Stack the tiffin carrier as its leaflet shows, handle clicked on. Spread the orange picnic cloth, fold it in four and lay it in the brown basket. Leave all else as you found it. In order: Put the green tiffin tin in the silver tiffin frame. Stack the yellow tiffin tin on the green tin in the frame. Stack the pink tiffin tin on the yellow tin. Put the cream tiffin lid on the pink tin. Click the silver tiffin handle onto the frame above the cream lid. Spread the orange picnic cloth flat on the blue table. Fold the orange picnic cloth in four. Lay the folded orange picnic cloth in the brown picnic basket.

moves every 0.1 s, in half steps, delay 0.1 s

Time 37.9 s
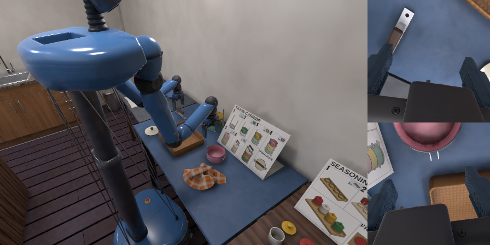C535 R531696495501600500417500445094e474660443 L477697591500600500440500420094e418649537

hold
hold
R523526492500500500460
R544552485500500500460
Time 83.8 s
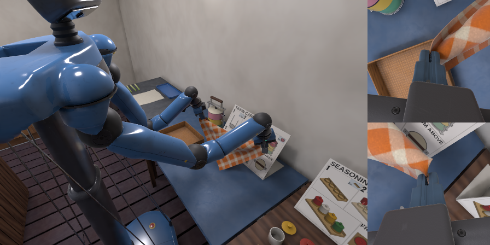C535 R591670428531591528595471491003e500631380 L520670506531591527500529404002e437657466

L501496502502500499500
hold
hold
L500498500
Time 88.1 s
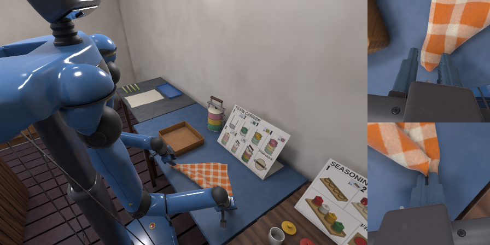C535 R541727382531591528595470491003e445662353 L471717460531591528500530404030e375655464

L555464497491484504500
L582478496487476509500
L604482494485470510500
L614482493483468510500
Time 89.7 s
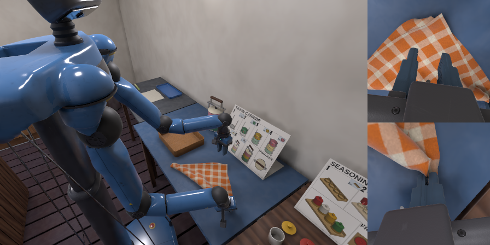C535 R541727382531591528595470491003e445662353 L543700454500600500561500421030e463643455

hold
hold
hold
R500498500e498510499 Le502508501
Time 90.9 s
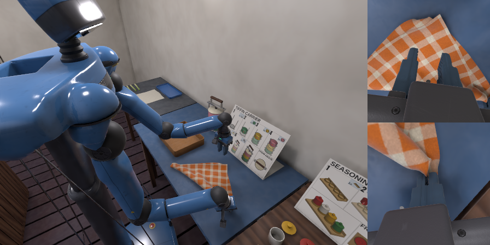C535 R541727382531591528595470491003e444673353 L544699454500600500561500421030e464654455

Re502518501
hold
R500500500
hold
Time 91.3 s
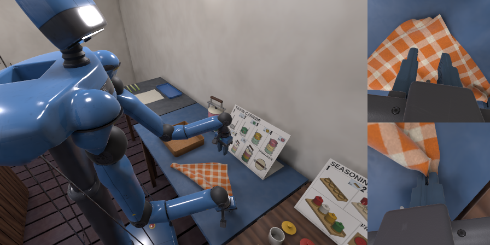C535 R541727382531591528595470491003e444677353 L544699454500600500561500421030e465658455

hold
L500504500500496500500
L506520500499476502500
L512538501501452502500
L518548501501438502500
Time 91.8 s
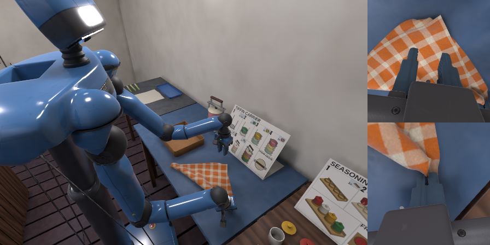C535 R541727382531591528595470491003e444677353 L544701454500600500567500426030e466657455

L520552502502432501500
L518552501502430501500
L518552501502430501500
L516550501500436500500
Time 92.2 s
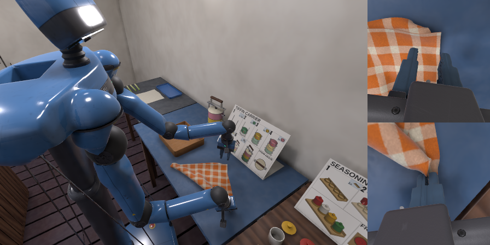C535 R541727382531591528595470491003e444677353 L548713454498600501595503468030e470654455

L514544502500444500500
L508540500500460500500
L504538499500478500500
L502540499500490500500
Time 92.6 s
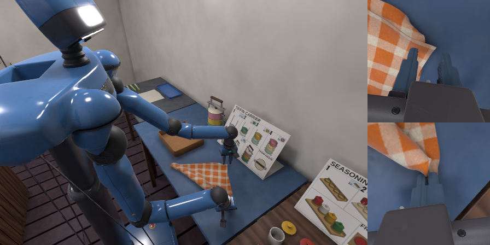C535 R541727382531591528595470491003e444677353 L551725454496600500599504512030e476647455

L502540501
L500532500
L500522500
L498512499
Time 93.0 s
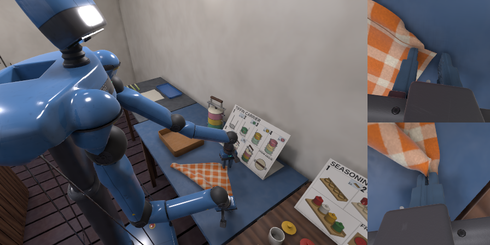C535 R541727382531591528595470491003e444677353 L552732454496600499599504514030e480642455

hold
hold
L500506500
hold
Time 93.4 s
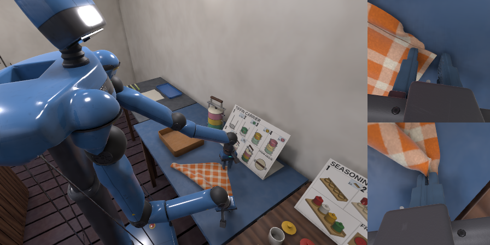C535 R541727382531591528595470491003e444677353 L552733454496600500599504514030e481641455

hold
L499506498500500500470
hold
hold
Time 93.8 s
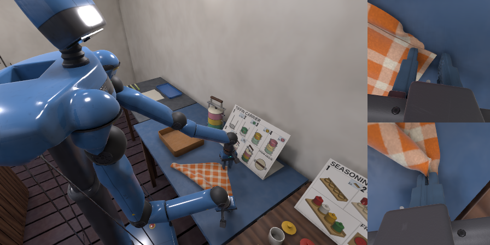C535 R541727382531591528595470491003e444677353 L552733454496600500599504514030e482639455

hold
hold
hold
hold
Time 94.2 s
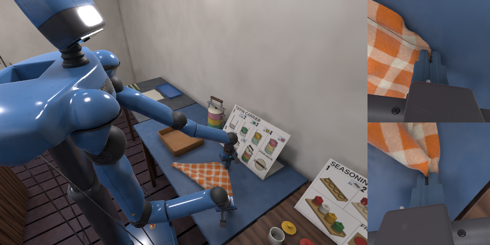C535 R541727382531591528595470491003e444677353 L552733454496600499599504514002e482639455

hold
hold
R502490501 L498492501501500498500
R503480503 L499476504
R505468505 L498454506501500496500
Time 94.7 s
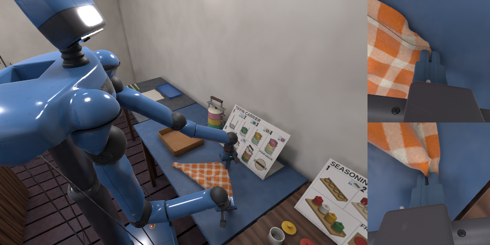C535 R541726382531591528595470491003e444677353 L552732454497600500599503514002e480643455

R505460505501498498500 L498438508502498494500
R503458505 L494442507503498497500
R503466505 L496450505503500497500
R505476504 L499464504
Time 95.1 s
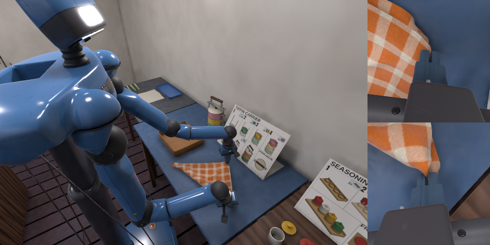C535 R542718383532590529595469492003e445677353 L552721455500600501599500515002e472651455

R504484501 L499478502
L501488502500498500500
hold
hold
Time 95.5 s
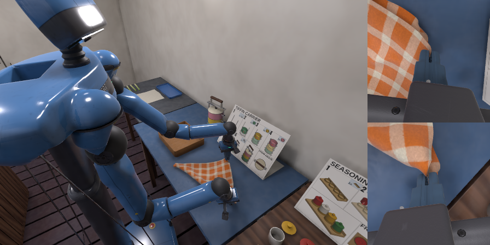C535 R543715383532590529595469492003e447677353 L552715456501600501599499516002e471653455

hold
hold
hold
R507480510499496496500 L500482508502498494500
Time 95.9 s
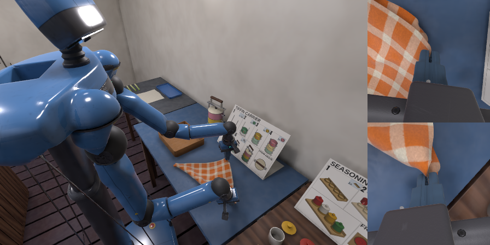C535 R543715383532590529595469492003e447677353 L551715456501600501599499516002e471653455

R517458521498492493500 L499460518505494489500
R526440534496488491500 L498440530508492486500
R532428542496486486500 L495428538509490484500
R535422545496486486500 L496424545509488482500
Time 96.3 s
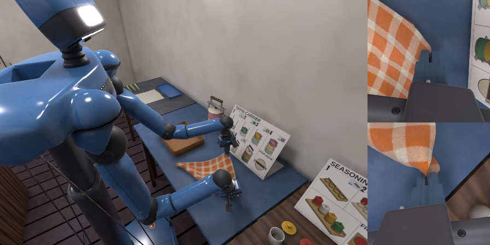C535 R548703390536588529592462500003e453676356 L551702462512599507597487521002e465658457

R537422546496486486500 L497422547509488482500
R540422549496486486500 L497424547509490482500
R542424549496486486500 L497426547509490482500
R542426551495486488500 L496428549507490483500
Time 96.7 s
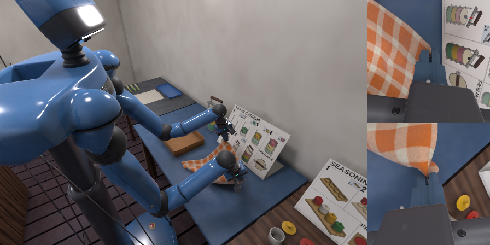C535 R557685401542586530587453512003e466673361 L551685473526596514592471527002e462660459

R541428553495488488500 L496428549507490483500
R543430554495488488500 L498430551507490481500
R543430554495488488500 L497432553507490483500
R545432554496490486500 L497432555507490483500
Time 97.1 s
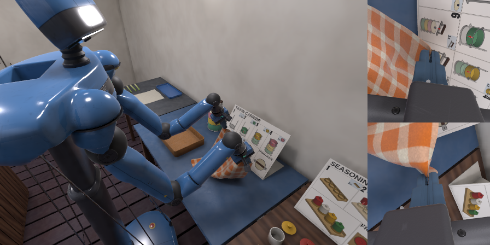C535 R567670413547583531581446522003e479666369 L550670484537591521585458532002e462660463

R547434555496490486500 L497434553505492483500
R546434557497490489500 L497436555505492483500
R546436559497490489500 L496436557505492483500
R546438559494490490500 L496438557505492483500
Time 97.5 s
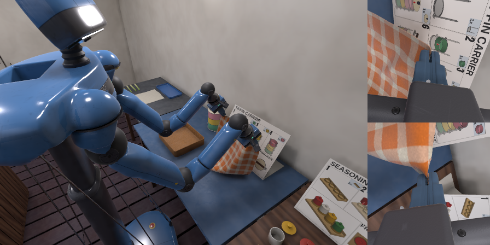C535 R578655425552580532574440530003e490656378 L550655496547584527576446536002e463658468

R546440557494490490500 L497442555504492485500
R543448552496492491500 L496450551504494487500
R535458543496494491500 L496458543503496488500
R526468532498496493500 L498470530502496492500
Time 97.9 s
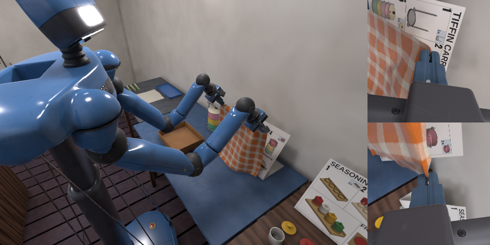C535 R588644437555577532568437537003e499645386 L549644508554578531568438538002e465656473

R517478519499496496500 L498478522502496494500
R510488509
L499496502
hold
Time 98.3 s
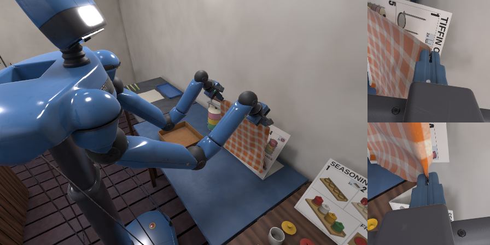C535 R591641440555577532566436539003e501641388 L549641511556577532566436538002e465655474

hold
hold
hold
hold
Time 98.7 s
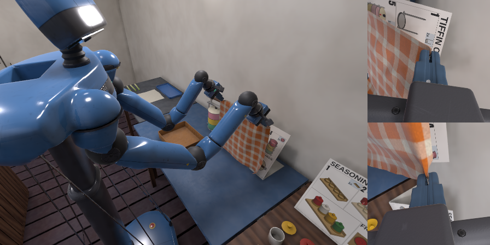C535 R591641440556577532566436539003e501641388 L549641511556577532566436538002e465655474

hold
R482514489 L482512491
R463530477499500502500 L462528479499500502500
R445540466497500503500 L444540470499500504500
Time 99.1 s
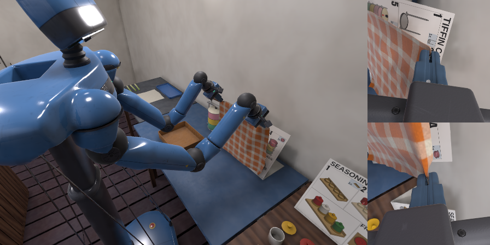C535 R588644438555577532566436539003e499643387 L547644509556577532566436538002e464656474

R433542458497500503500 L430544461499498504500
R426544454497500503500 L423544455499498504500
R426544454497500503500 L425544456496500505500
R428550454496500505500 L429550457496500505500
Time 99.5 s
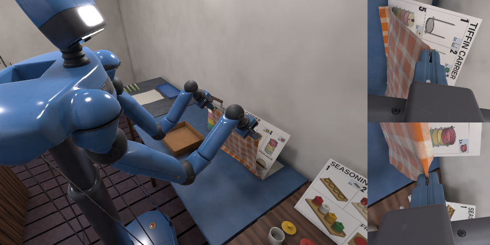C535 R573653429553579531568438540003e489655381 L532653501554578531568438539002e451666468

R431556457496500505500 L430558459498500506500
R437560459496502505500 L434562462498500506500
R438564462496502505500 L436564463496500505500
R438568462498500506500 L438568464496500505500
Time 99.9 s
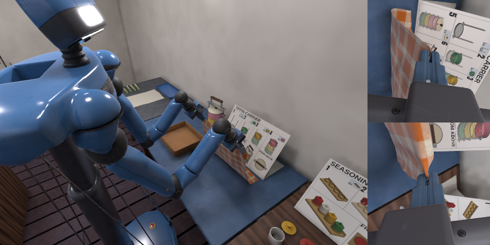C535 R558666421551581529570442541003e476666373 L517666492551581529570441540002e434674462

R440570462499500504500 L440570464498498506500
R442570463497500503500 L440570464498498506500
R442570463496500505500 L441572467496500505500
R442570463496500505500 L441572467
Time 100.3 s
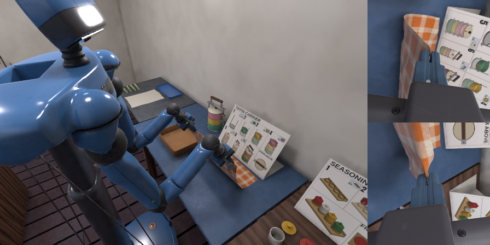C535 R545681413548583528572445542003e459674364 L503681484548583528572445542002e413677456

R440570462496500505500 L440570464498500506500
R440568462496500505500 L438568464496500507500
R440568462496500505500 L437570465496500507500
R442570463494500507500 L440572464496500507500
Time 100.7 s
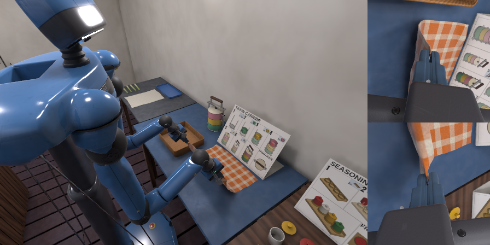C535 R531697405544586526574449543003e443677355 L490696477544586526574449543002e392676454

R442570463494500507500 L440570464496500507500
R440570462496500507500 L439570466496500507500
R440568462496500507500 L439572466495500509500
R440568462496500505500 L438570464496500507500
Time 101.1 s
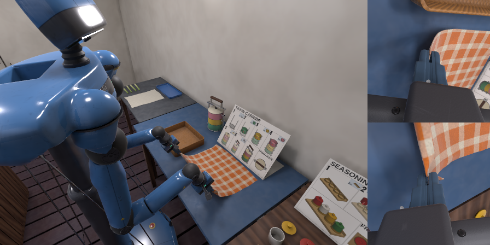C535 R516714396539589523577455545003e425676345 L475714468539589523577455545002e372670456

R440566462496500505500 L438568464496500505500
R444560463 L441562467
R453550468 L450552471
R463538475 L460538478
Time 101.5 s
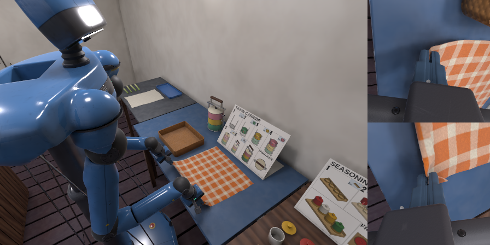C535 R505726390536591522578458546003e415674339 L464726461537590521578457545002e364666463

R474526482 L471528484
R486514490 L486516492
hold
hold
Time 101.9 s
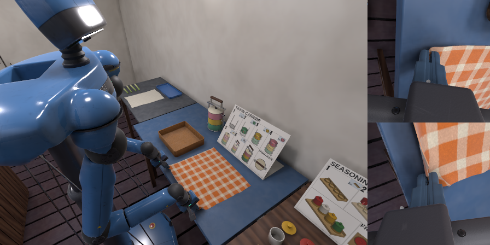C535 R500730387537590522578457546003e409671336 L459730459537590521578457545002e362663471

hold
R500500500498500499523 L498500501499500502524
hold
hold
R502500499 L500502500
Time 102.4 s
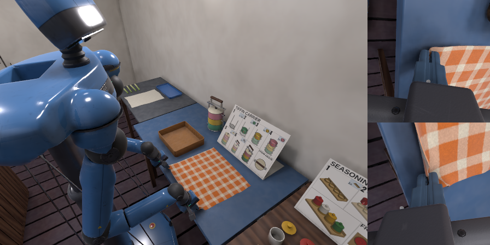C535 R500730387537591521578458546003e409671336 L459730459537591521578458545002e362663470

hold
hold
hold
R493486496 L493486496
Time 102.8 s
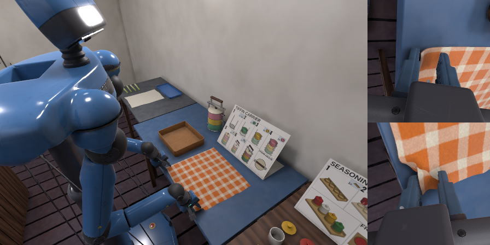C535 R500730387537591521578458546026e409671336 L459730459537591521579458545026e362663470

R484468491 L484464489
R484452491 L486444490
R491440495 L495430496
R506448500499502502500 L519430505
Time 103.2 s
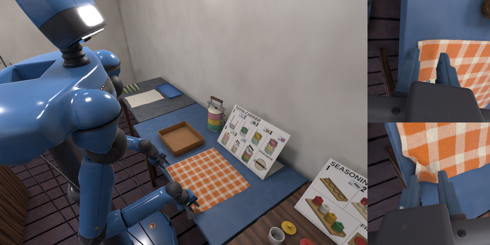C535 R497722385537591521578458546026e406670334 L456721457537591521579458545026e361662475

R524466505498502508500 L550438514498502501500
R549488512494502513500 L573442521493502502500
R574506519489502518500 L590442528493504502500
R591516524488502521500 L597442532493504502500
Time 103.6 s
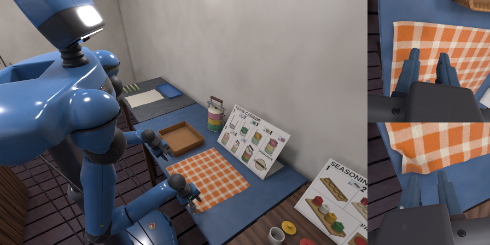C535 R505716387531593518581464546026e420675343 L468707460536592517580460546026e372670459

R596516527487504523500 L597442532493504502500
R595514525485504525500 L593442531493504502500
R589510523485504523500 L590442528493504502500
R577508520488504520500 L582448525493502502500
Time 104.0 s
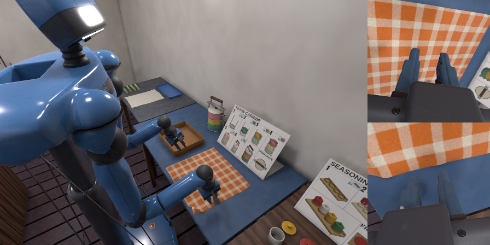C535 R526720392513599507587485547026e450677357 L490694467535593511582464545026e402677455

R566508517491502516500 L569454522496502501500
R551506512493502510500 L553464517496502501500
R535504510496502507500 L540474512
R521502508498500506500 L523484507498500499500
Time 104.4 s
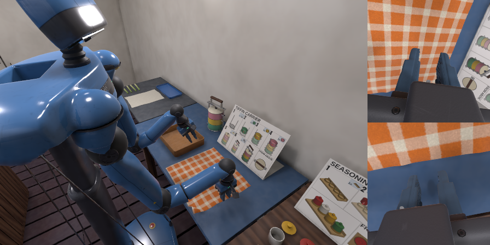C535 R540722395502600500589498545026e467672364 L504685471534594506583467545026e421677458

hold
R500498500
L498498499
hold
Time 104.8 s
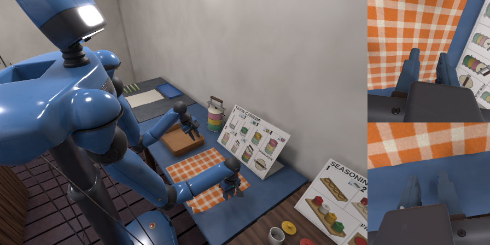C535 R541722396500600500589500545026e468671365 L506684472534594506583467545026e423676458

R500494500 L500494500
R500482500e498486499 L500482500e502484501
R500468500e500468500 L500468500e500468500
R500456500e500458500 L500456500e502458501
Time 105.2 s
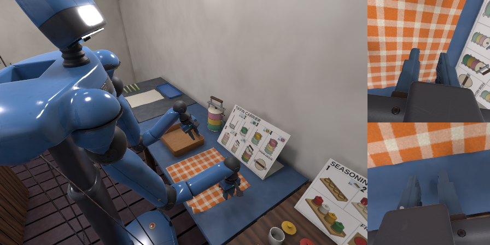C535 R542719396500600500589500545026e468668365 L506680472534594506583467545026e423673458

R498448499e500458500 L498450499e506458502
R500452500e500460500 L498452499e504458501
R500458500e500460500 L500458500e502460501
R500462500e500460500 L500462500e500460500
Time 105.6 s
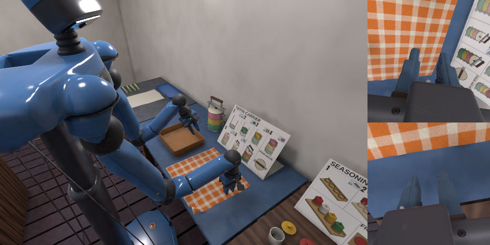C535 R541710396500600500589500545026e468661365 L506671472534594506583467545026e424666458

R500462500e500460500 L500462500e500460500
R500464500e498460499 L500462500e498460499
R498472499e498460499 L500472500e492460498
hold
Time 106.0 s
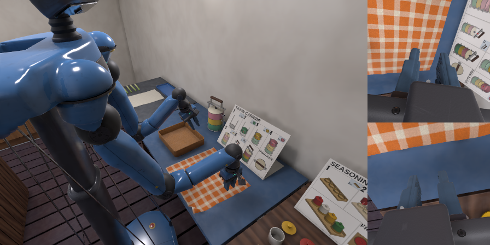C535 R542701396500600500589500545026e468652365 L506662472534594506583467545026e424657458

R500498500 L498498499
hold
hold
hold
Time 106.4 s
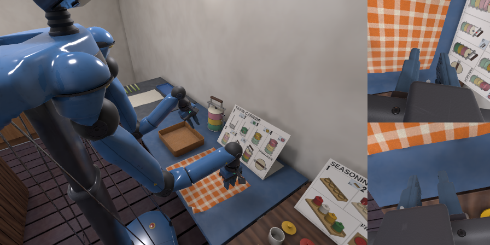C535 R541700396500600500589500545026e468649365 L506661472534594506583467545026e423654458

L498530499498502508500
L494564498498502516500
L492586498496500522500
R500498500 L494596498495500526500
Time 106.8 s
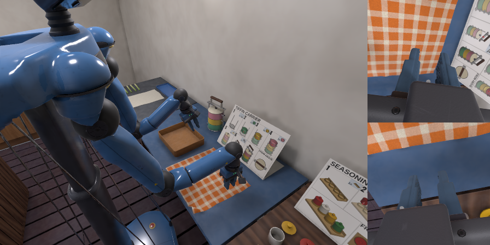C535 R542700396500600500589500545026e468649365 L506668472528596505585472544026e422654458

R500498500498502499500 L494594500495500526500
L494584498496500522500
L494570498497500518500
L494558498498500514500
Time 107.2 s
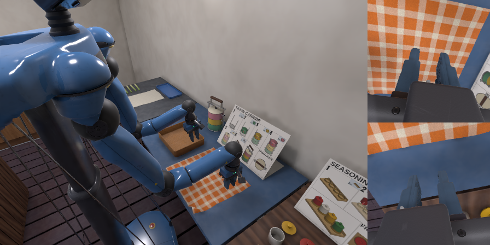C535 R542700396500600499589500545026e468649365 L504689471510600501589491545026e423654458

L494542498499500512500
L496528499500500508500
R500500500 L500514500
hold
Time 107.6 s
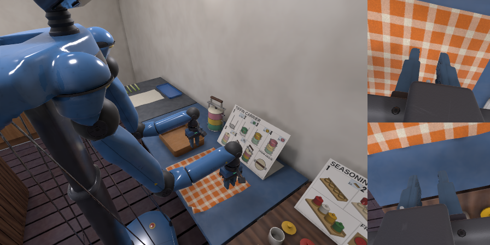C535 R541700396500600499589500545026e468649365 L503699471500600500589500545026e425654458

hold
hold
R493534510500498500516 L491534510500500500516
R486570519 L486568521
